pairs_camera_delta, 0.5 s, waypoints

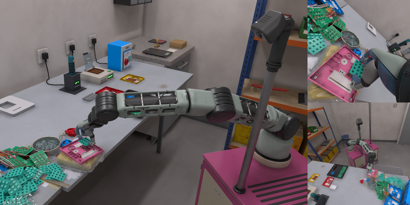R -266 154 1071, -8 91 41, -78 -32 54, 26, tips 13 13 91, 14 65 92, 5 38 53, -8 35 47, -19 36 43. Camera 688, 7 -90 -44

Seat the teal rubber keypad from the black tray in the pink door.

position x=+1 y=+2 z=+3 rotation rx=-0.3 ry=+0.1 rz=+0.3 grip=-15 thumb thumb_x=+1 thumb_y=+6 thumb_z=-1 index index_x=+1 index_y=-6 index_z=-1 middle middle_x=+0 middle_y=+0 middle_z=+0 ring ring_x=+0 ring_y=-1 ring_z=+1 little little_x=+0 little_y=+0 little_z=+0
